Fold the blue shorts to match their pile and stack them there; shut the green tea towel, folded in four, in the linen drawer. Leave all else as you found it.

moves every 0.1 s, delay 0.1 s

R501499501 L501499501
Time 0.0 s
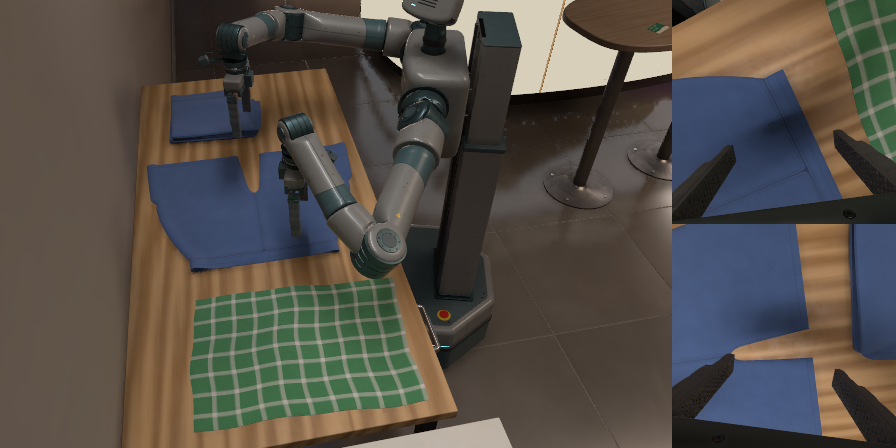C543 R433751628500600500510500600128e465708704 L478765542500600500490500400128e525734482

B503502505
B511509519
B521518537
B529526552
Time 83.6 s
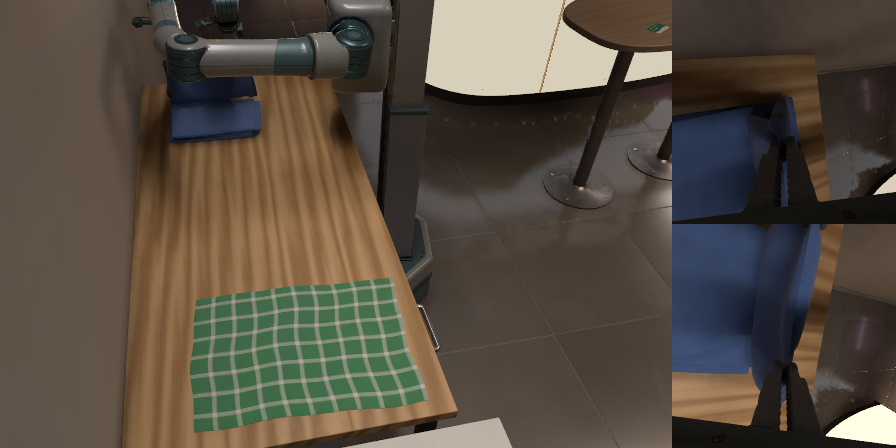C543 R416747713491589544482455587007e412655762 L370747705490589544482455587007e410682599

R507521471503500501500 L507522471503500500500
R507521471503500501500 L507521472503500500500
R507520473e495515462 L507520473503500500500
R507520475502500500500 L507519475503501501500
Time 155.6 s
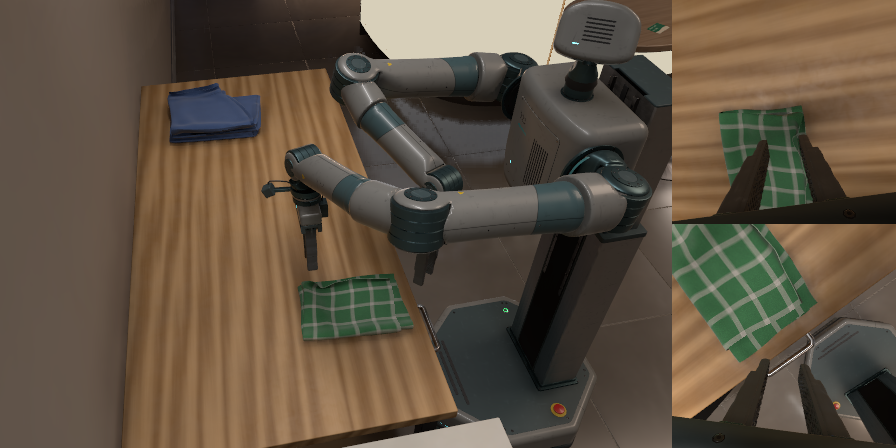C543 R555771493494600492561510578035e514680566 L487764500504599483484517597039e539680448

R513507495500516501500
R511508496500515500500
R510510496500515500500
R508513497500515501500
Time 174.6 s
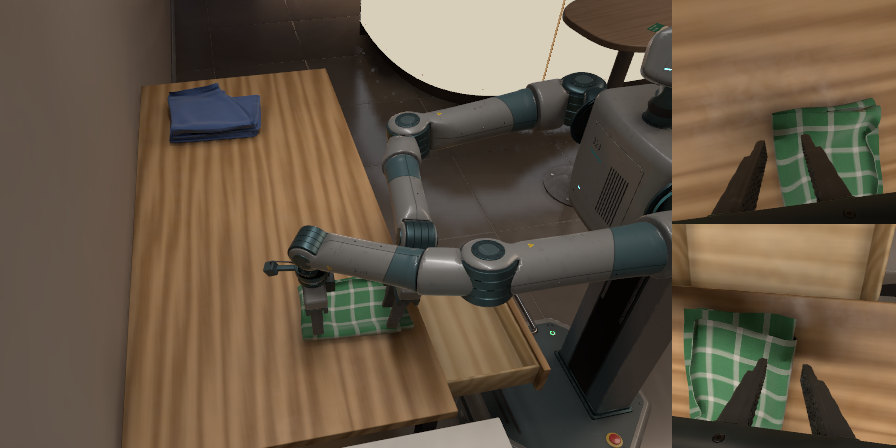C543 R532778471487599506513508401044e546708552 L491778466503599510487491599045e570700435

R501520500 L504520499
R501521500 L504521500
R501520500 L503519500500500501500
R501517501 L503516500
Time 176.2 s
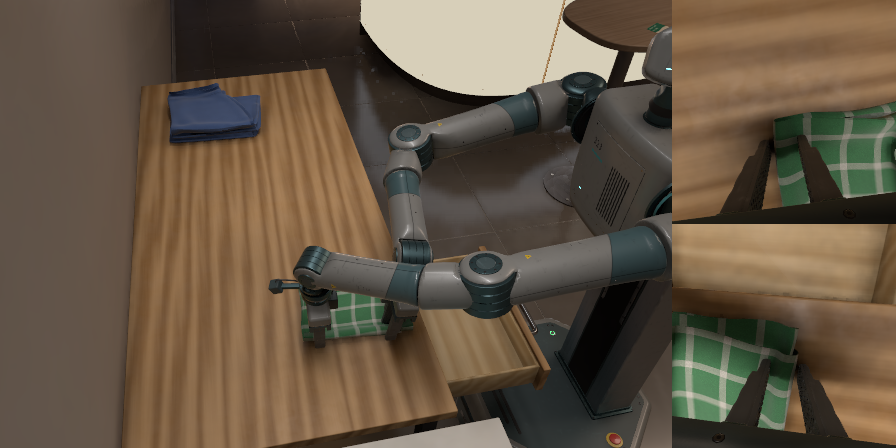C543 R533791471488599507513509401036e548716551 L492791466502600509486491599036e571708435

L501503507504500501500
R499502506503500500490 L501502507503500500493
R499502507503500500490 L501502507504500500500
R499502507503500501494 L501502507503501500490
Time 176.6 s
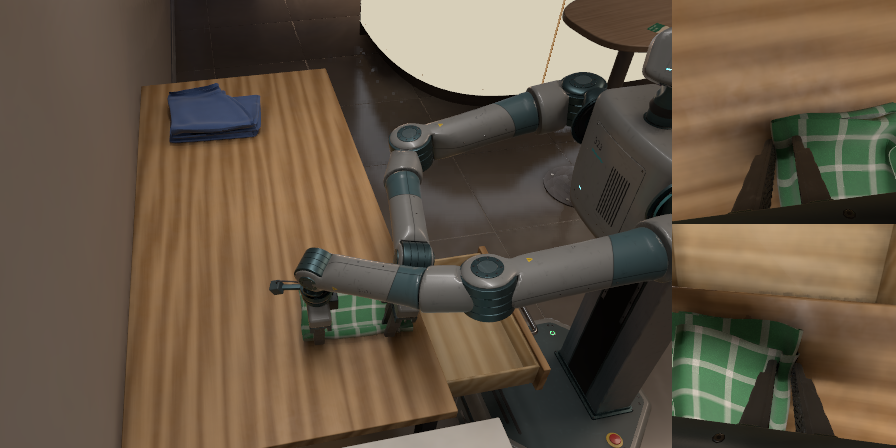C543 R532791472487599510513511401020e548716550 L491791466501599512486488598023e571708433

R499502507503500501500 L501502507504501501490
R499502507503500501490 L501502506503501501494
R500502505503500500500 L501502507503500501500
R500502505503501500494 L501501506503500500494
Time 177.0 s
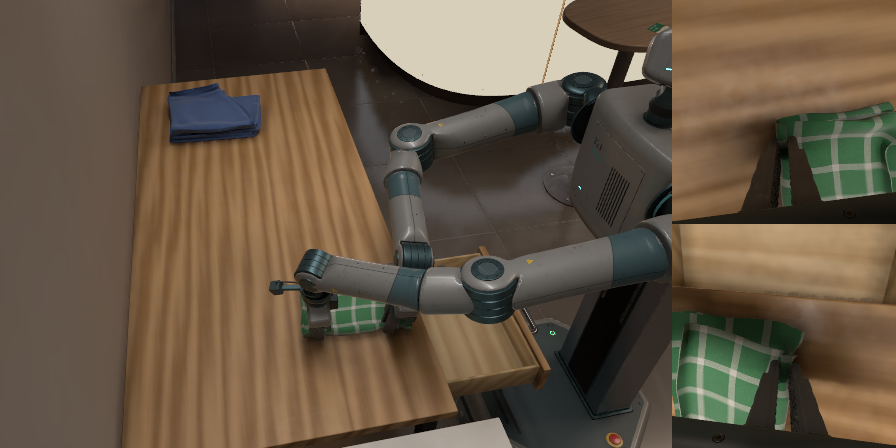C543 R532791473487598513513514402013e548715549 L491791468500599515486485598011e571709433

R500501505502501501494 L501501506503500500494
R500502505502500501495 L501501505503500500495
R500502504502500501495 L501501505502500500495
R500502503501500500495 L502501504502500500495
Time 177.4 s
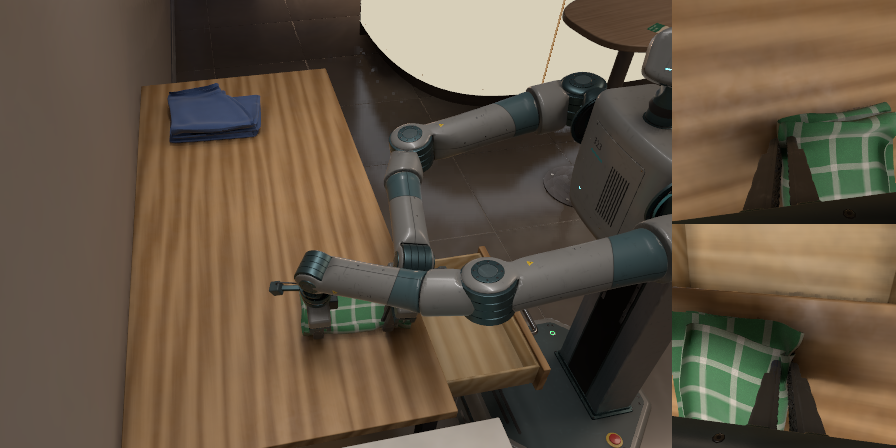C543 R532791474486598515512517402010e548715548 L491791469500598518486482597010e571709432

hold
hold
R501502503
hold
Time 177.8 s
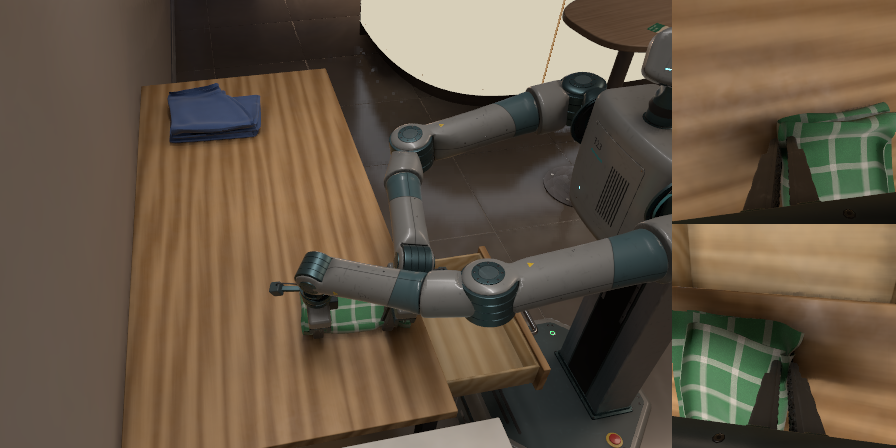C543 R532791474486598516512518402010e548714548 L491791469500598519486481597009e572709432

hold
hold
R501500503 L502499503
R501498503 L502497504
R500493504 L501493505
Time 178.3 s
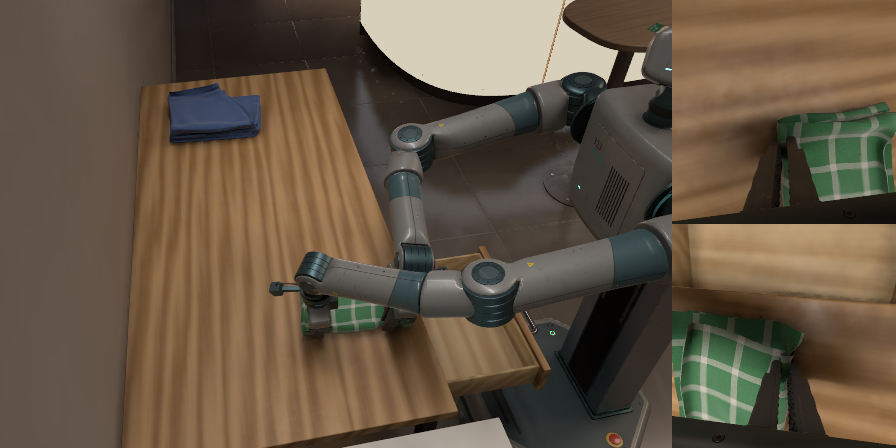C543 R532791475486598516512518402010e548714548 L491791470500598519486481597009e572709432

R501489505 L501488505e498492506
R501484506 L501483505
R501481506 L501480505
R500478507 L502477506
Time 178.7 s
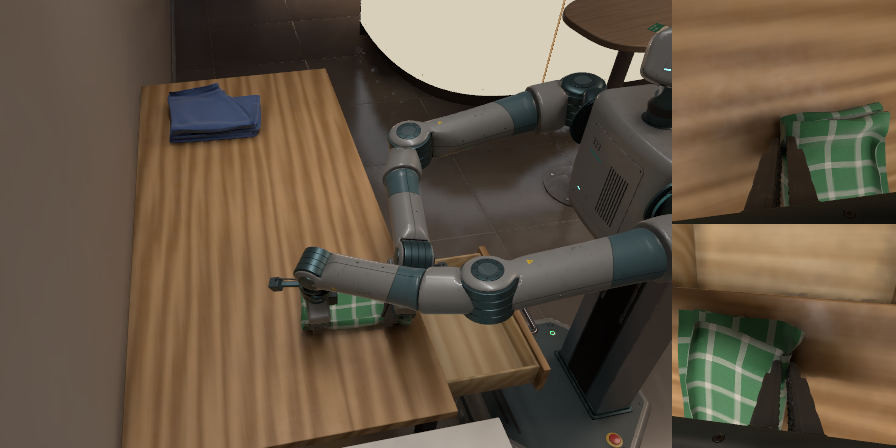C543 R532787476486598516512518402008e547712550 L491788471500598519486481597008e571706431

R501477507 L502476506
R501477507 L502477507
R501477507 L501476506
R502476507 L502476506
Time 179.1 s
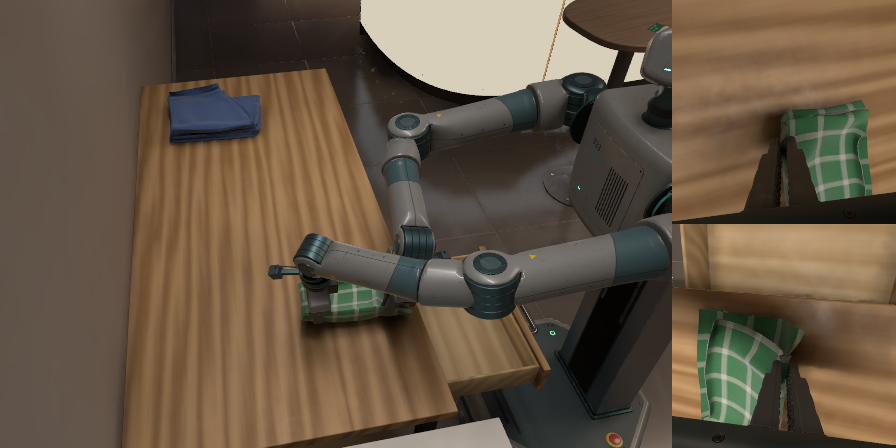C543 R531781478486598516512518402008e546709552 L491781473500598519486481597008e571703431

R502474508501499500500 L502474506
R502471508 L503471507500499501500
R502468509501498500500 L503467507500498501500
R503466510500497500500e497469509 L504465507500497500500e500480503
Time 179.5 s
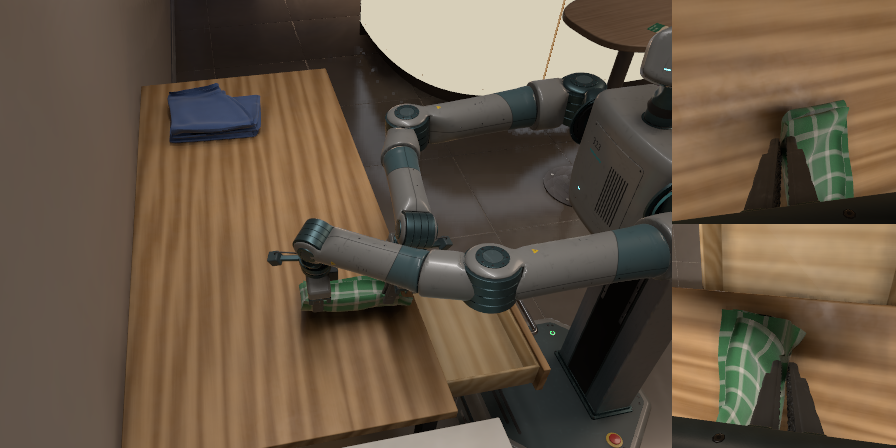C543 R532772481485598516513518403008e545704554 L491772475500598519486481597008e571698431

R503464511500497500500 L504464507500497500500
R504464512500496500500e499467512 L505465506500496500500
R504466512500496499500e499476512 L505466506500496500500e501482502
R504469511500495499500e500478510 L506469504500495500500
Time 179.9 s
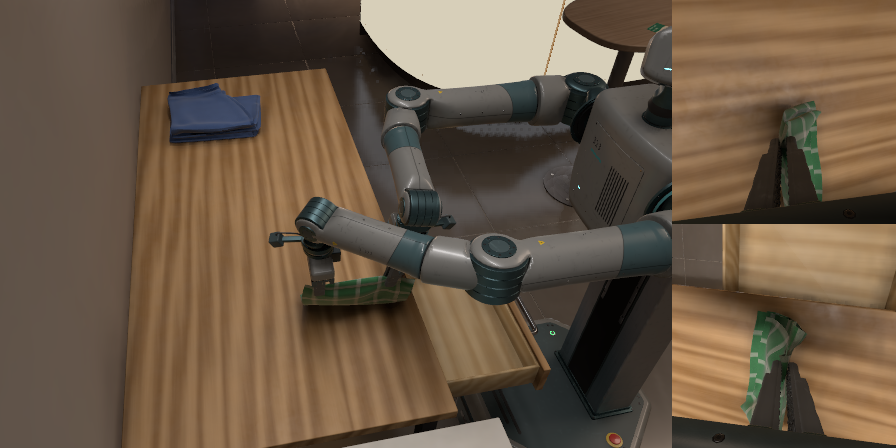C543 R532760484485598516516518403008e544693558 L492760477498598519483481597008e571690429

R504472511500495499500e500477511 L506471503500495500500
R506480510500494500500e501477509 L508480501500494500500
R506484509500494500500e501480509 L508484500500494500500
R506490508501493500500e501486508 L509490497500493500500
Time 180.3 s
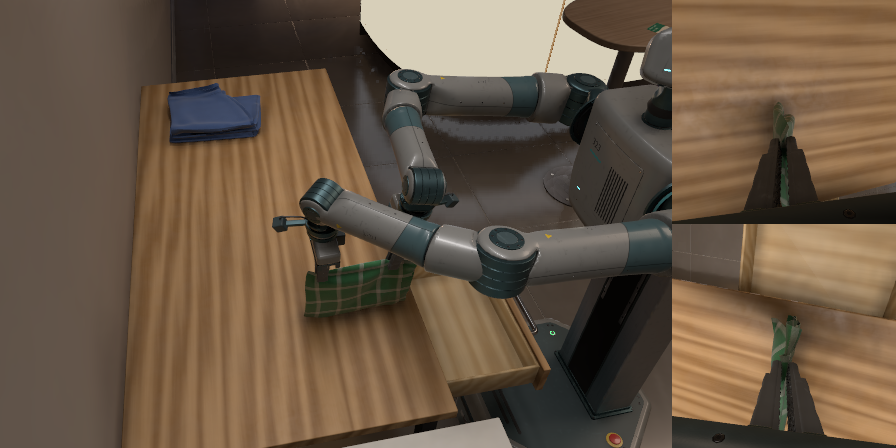C543 R533751488484598514522518404008e544684563 L494751478497598519477481595008e572684427

R506493508500491500500e500494509 L510493496500491500500
R507496509500489500500 L512496493500489500500
R507497510500486500500 L514497491501486500500
R507497511500484499500 L517497489501484500500
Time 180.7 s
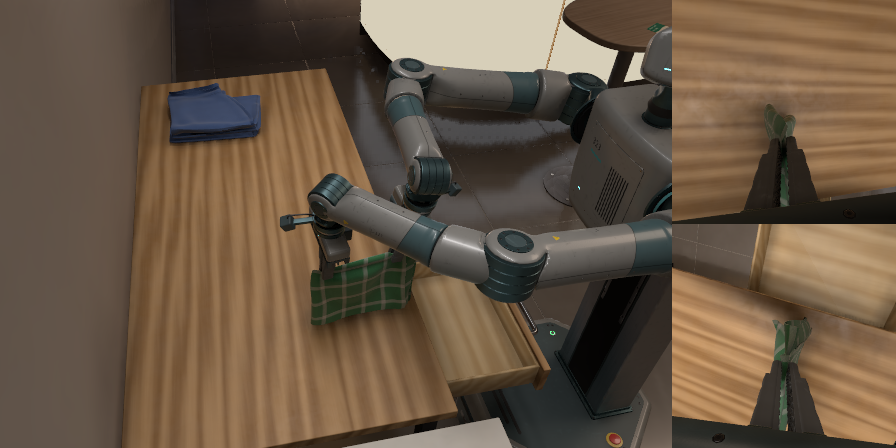C543 R535748490482598513532518407008e545680566 L497748477495598518467481592008e574681422

R507497511500481499500 L519497487500481499500
R506497512500480500500 L521497486500480499500
R506498512500478500500 L523497486500478499500
R505498512500477500500 L525498486500477500500e515490473
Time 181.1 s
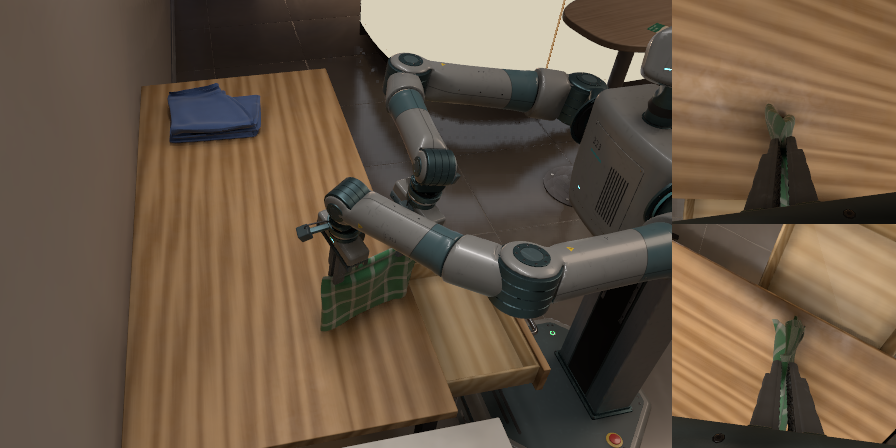C543 R537748494481598509551518416008e545680573 L502748473492598517448481583008e578679412

R504498511500476500500 L527498486500476500500
R503498511501477500500 L528498486500476500500
R503498510500477500500 L528498487500477499500
R502499509500477500500 L528498488500477499500
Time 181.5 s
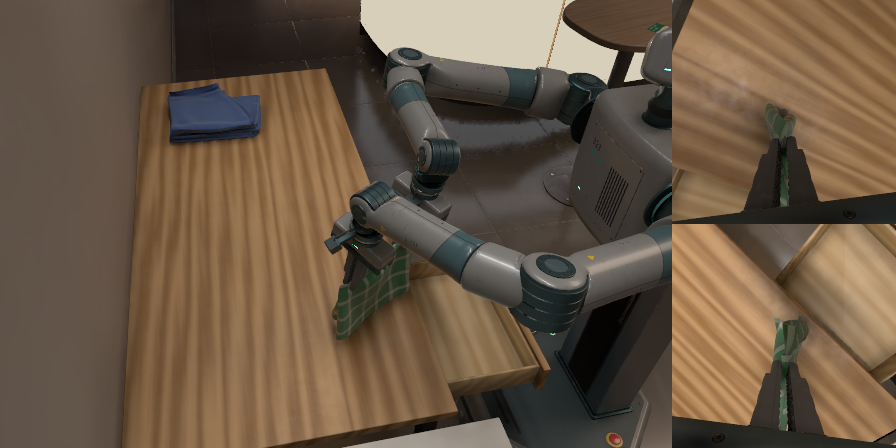C543 R538747498478598503572518433008e545681580 L511747468487598514427480565008e584675402

R501499508500478500500 L528498490500478499500
R501499506500479500500 L527498492500479500500e512489486
R502499505500481500500 L526499493500481500500
R502499504500482500500 L525499494500482500500
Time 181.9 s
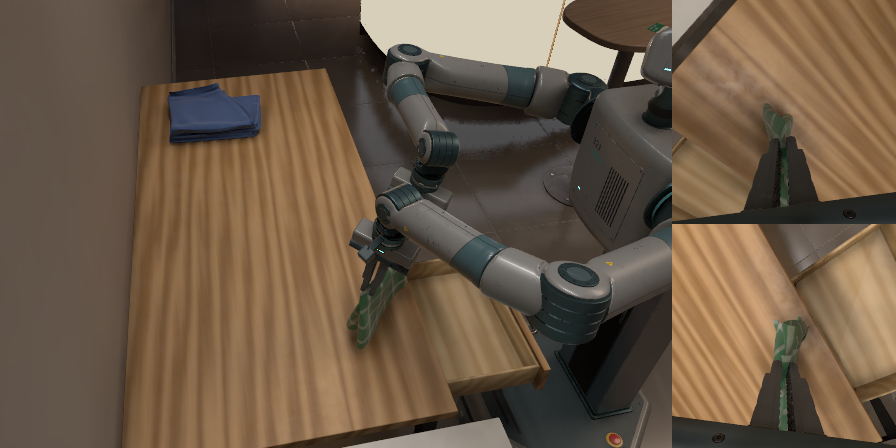C543 R538747501478598498587518455008e546682587 L520747464484598511412481544008e589672395

R501499504500483500500 L525500495500483499500
R501499503500483500500 L525499496500483499500
R501500503500483500500 L526500496500483499500
R502500502500482500500e501509509 L527500497500482500500
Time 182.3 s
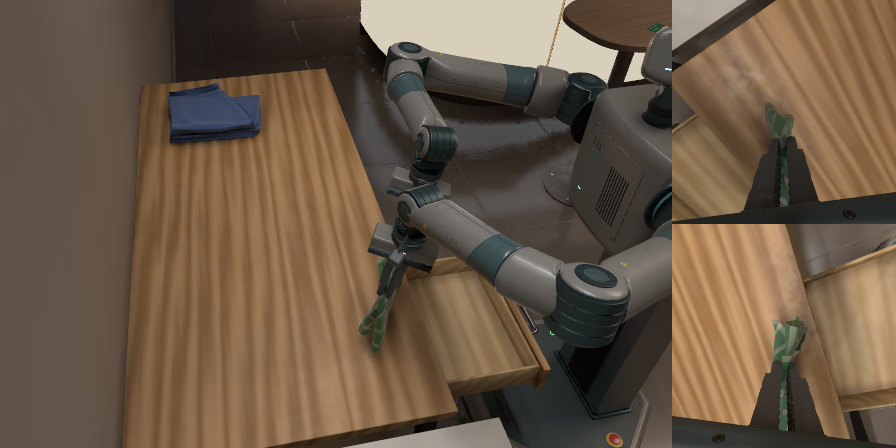C543 R538747502479598493595518475008e546683591 L528747462482598507405480524008e593668391

R502500501500482500500 L527500498500482500500
R502500501500483500500 L526500498500483500500
R502501500500484500500 L525501499500484499500e504492498
R502501500500485500500 L524501500499485499500
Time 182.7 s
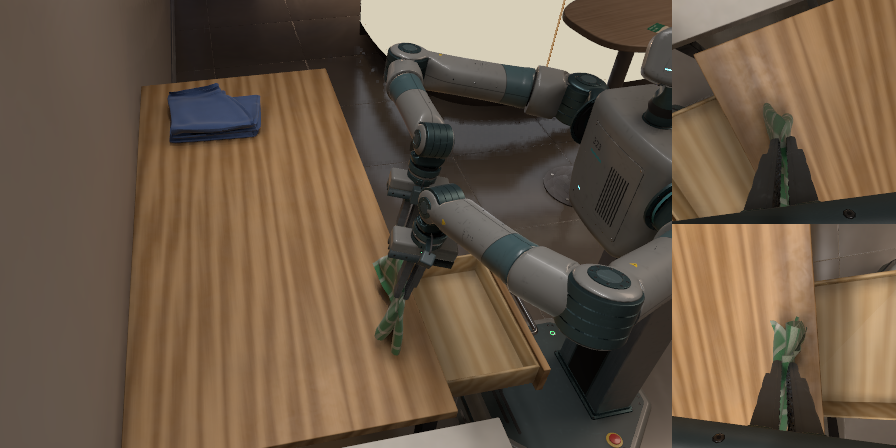C543 R539747502481598489598518496008e547685594 L537747461480598503402480503008e596666388

R502501499500486500500 L522501500499486499500
R501500500500488500500 L519500501500488500500
R501500499500490500500 L516500500500490500500
R501500499500493500500 L512500500500493500500
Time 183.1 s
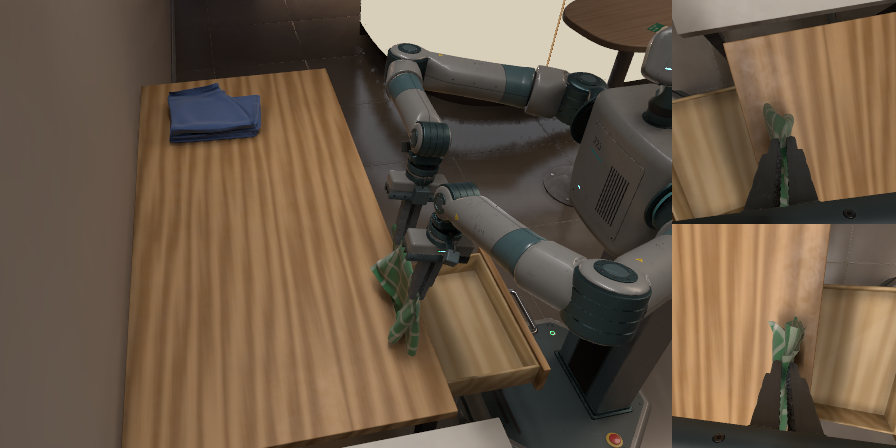C543 R539748502484598486597518513008e547686596 L545748461481598499403481486008e597663388

R501500500500495500500 L509500500500495500500
hold
R501499501
hold
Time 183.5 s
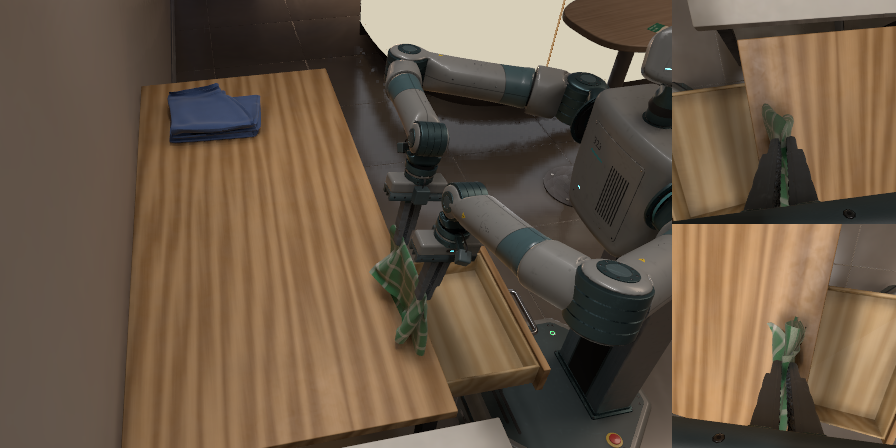C543 R539748501485598485596518520008e547687596 L548748461480598498404481479008e597663388

hold
B498500500
B488500500
B472500500
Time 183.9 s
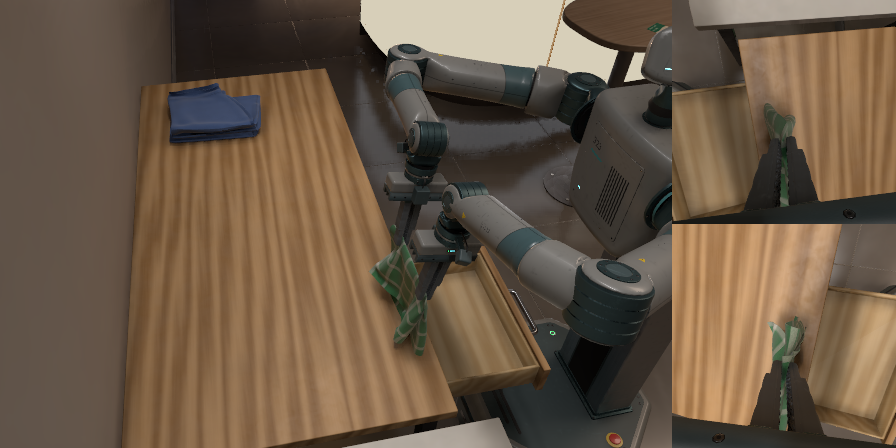C543 R539748501485598484596518520008e549687597 L548748461481598498404481479008e599663388

L505497501 B460500500
L507495502499500501500 B457500500
B464500500
B478500500
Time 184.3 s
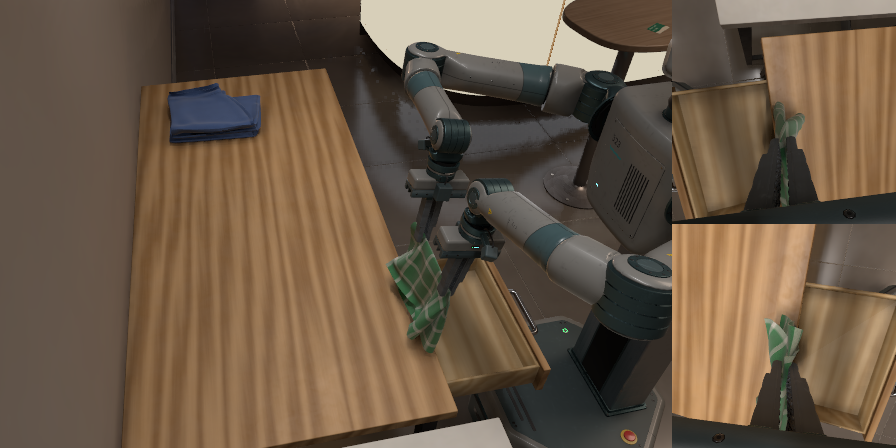C543 R554748505485598484596518520008e561687600 L563748464480598498404480479008e611662391

L494504498
hold
hold
hold
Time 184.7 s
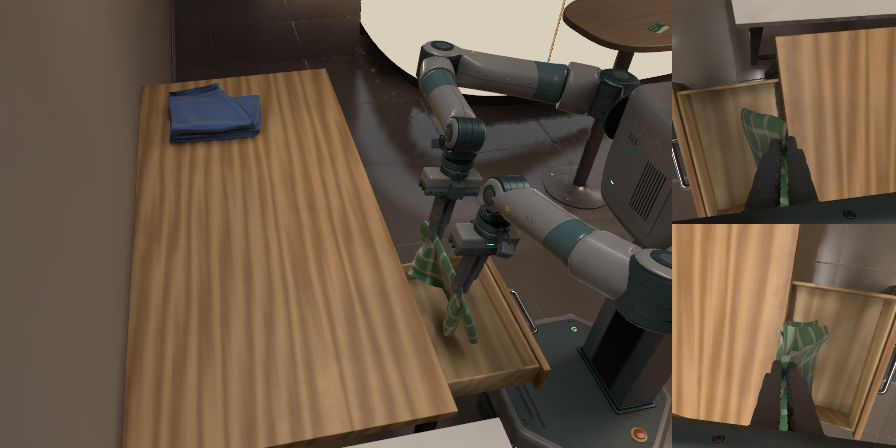C543 R558749505485598485596518520008e567687600 L567749465481598498404481479008e616663392

hold
hold
hold
hold
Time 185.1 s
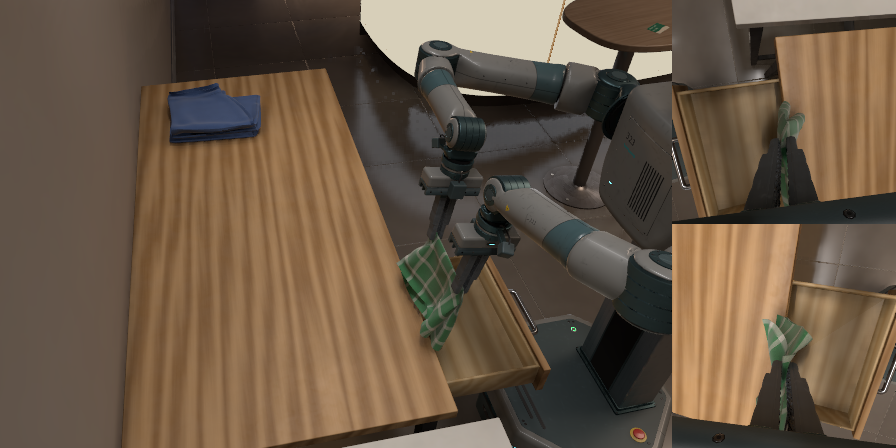C543 R559748506485598484596518520008e567687601 L568748465480598498404480479008e617663392

hold
hold
hold
hold
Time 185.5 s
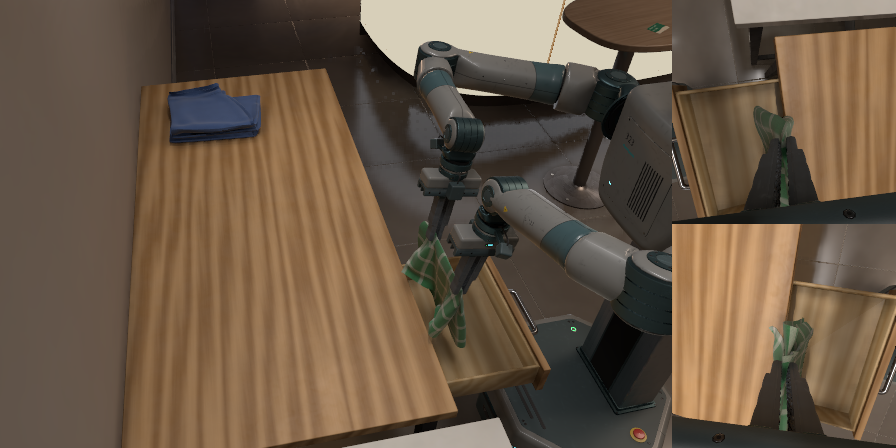C543 R559748505485598485596518520008e566687601 L567748465481598498404481479008e616663392

hold
hold
hold
hold
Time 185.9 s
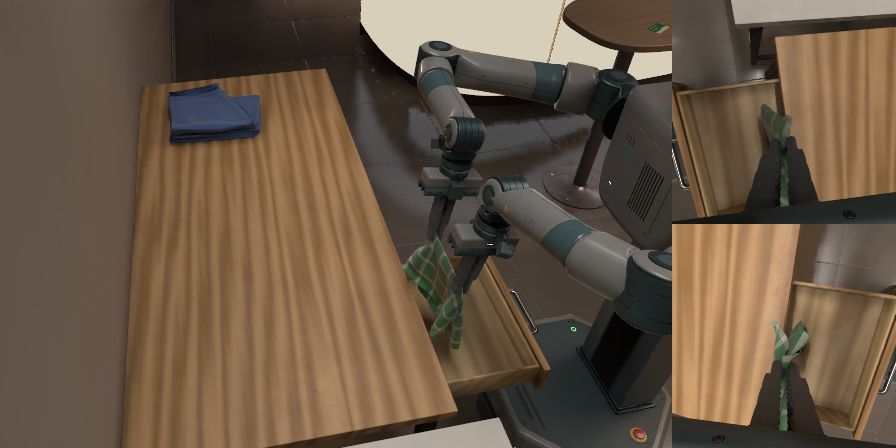C543 R559748505485598484596518520008e567687601 L567748465481598498404481479008e616663392

hold
hold
hold
hold
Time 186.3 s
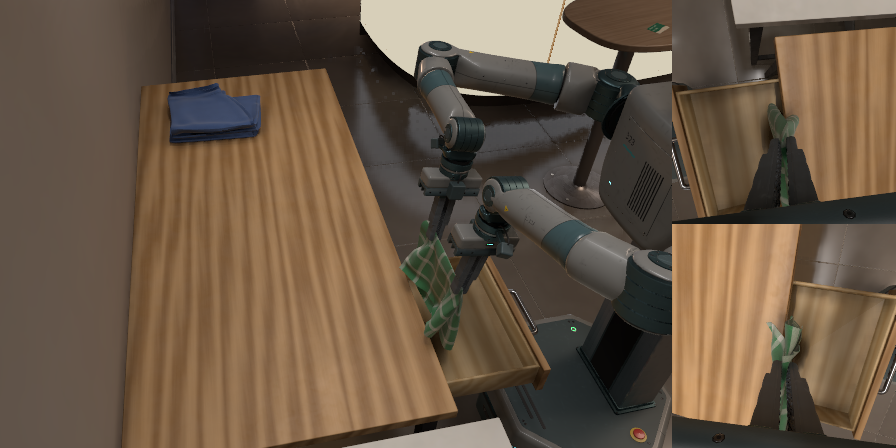C543 R559748505485598484596518520008e567687601 L567748465481598498404481479008e616663392

hold
hold
hold
hold
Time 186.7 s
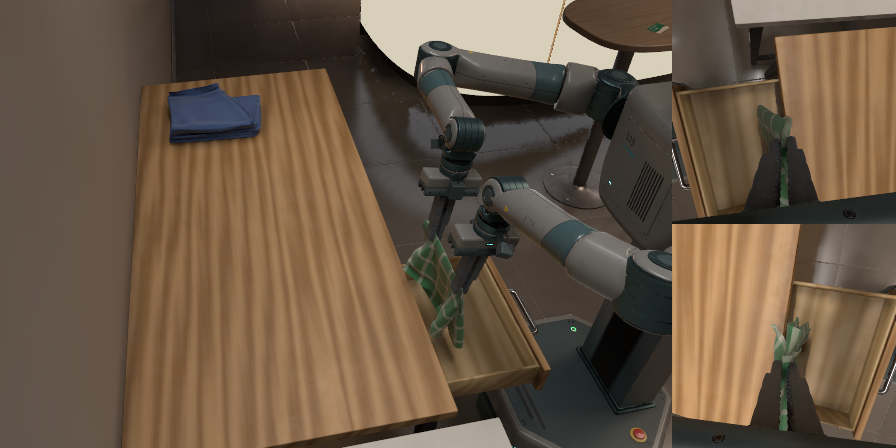C543 R559748505485598484596518520008e567687601 L567748465481598498404481479008e616663392

hold
hold
hold
hold
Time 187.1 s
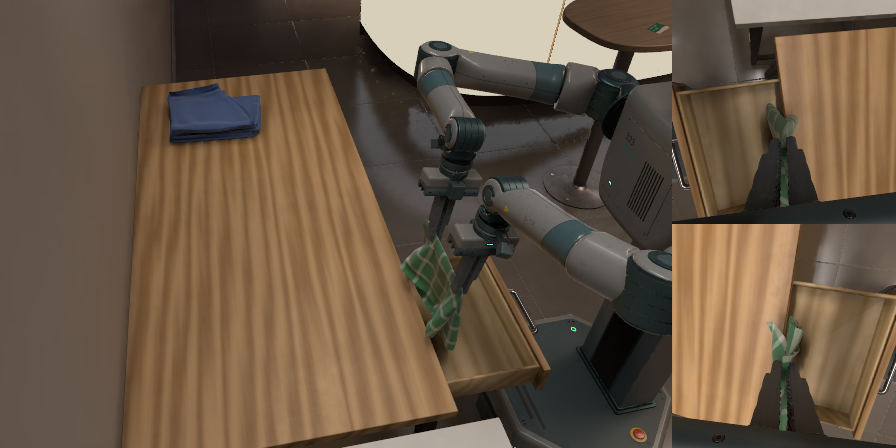C543 R559748505485598484596518520008e567687601 L567748465481598498404481479008e616663392

hold
hold
hold
hold
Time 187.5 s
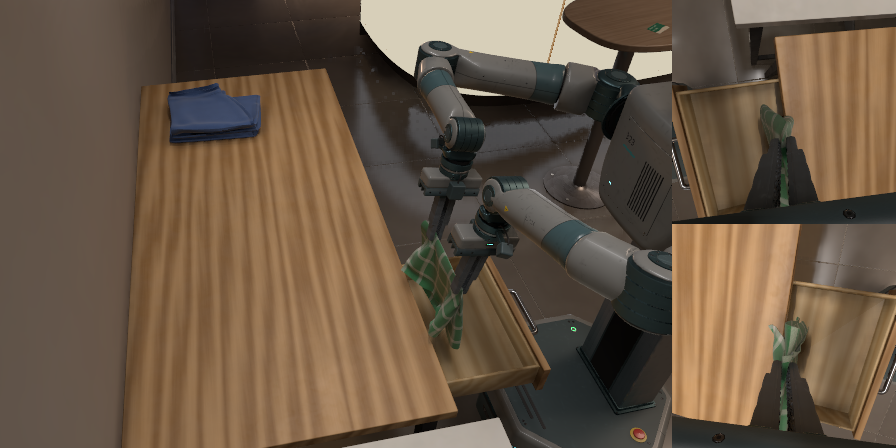C543 R559748505485598484596518520008e567687601 L567748465481598498404481479008e616663392

hold
hold
hold
R503500501 L502500501
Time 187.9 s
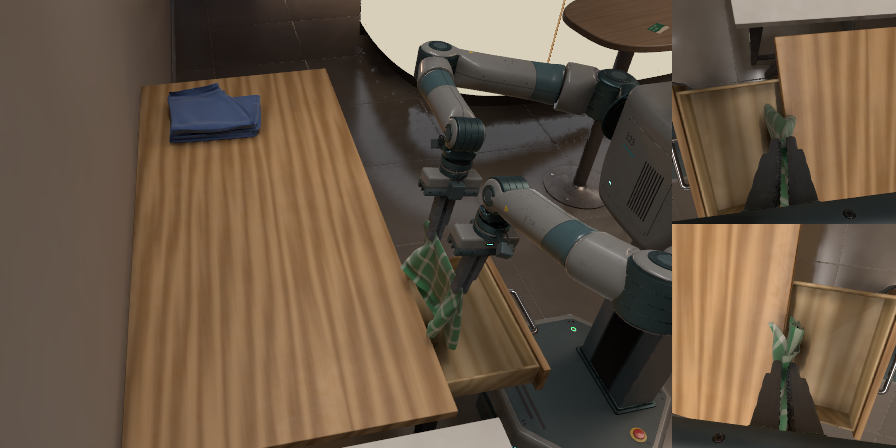C543 R559748505485598484596518520008e567687601 L567748465481598498404481479008e616663392

R505500501 L504501501
R508502502 L507502501
R510503502 L510503502
R512504503 L512504502
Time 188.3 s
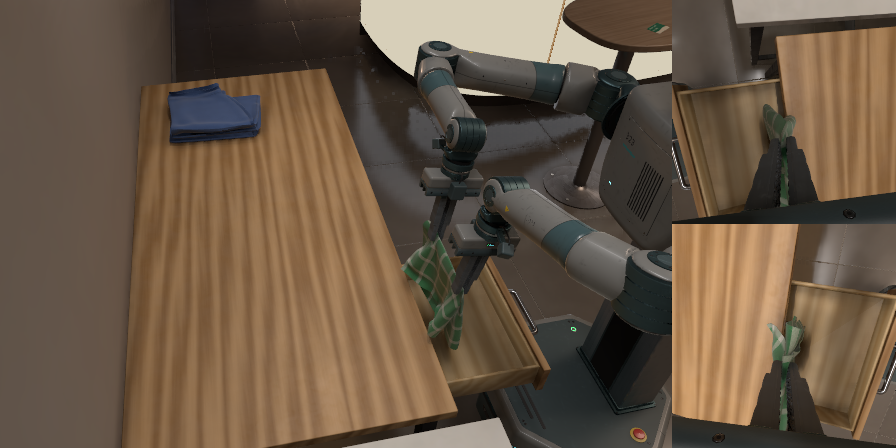C543 R560749506485598484596518520008e567687601 L569749466481598498404481479008e617663392

R513505503 L513505502
R513506503 L513506502
R513507502 L512507502
R510508502 L510508502
